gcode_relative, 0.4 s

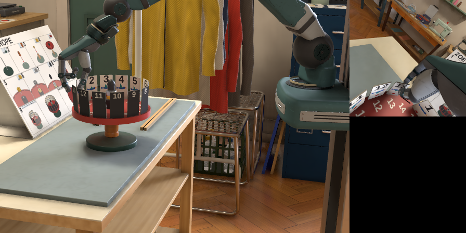R 708 228 178, -2 15 -99, 99 11 0, 5, tips 15 33 124, 15 61 125, 7 43 73. Camera 363 1689 541, 5 -96 -28, -100 -6 2

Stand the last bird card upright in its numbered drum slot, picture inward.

G91 G1 X-5.5 Y-55.3 Z31.2 A-0.4 B-0.1 C-3.7 S5.0
M100 (middle) 0.0 0.2 0.9
